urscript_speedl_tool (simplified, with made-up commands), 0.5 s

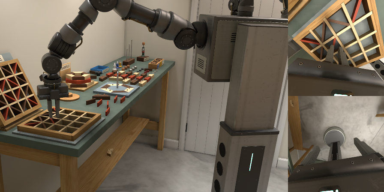R 498 202 1654, 0 100 0, 98 0 18, 110. L -340 448 1112, 0 100 1, 89 0 46, 15. Base. Camera 505, 1 30 95, 100 -5 0

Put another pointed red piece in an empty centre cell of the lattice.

right: speedl(in_tool([0.000, 0.000, 0.000, 0.00, 0.00, 0.00]), a=5)
right: rq_move(0)
left: speedl(in_tool([0.052, 0.194, -0.012, 0.00, -0.01, 0.47]), a=5)
left: rq_move(214)
set_base([0.000, 0.000, 0.000])
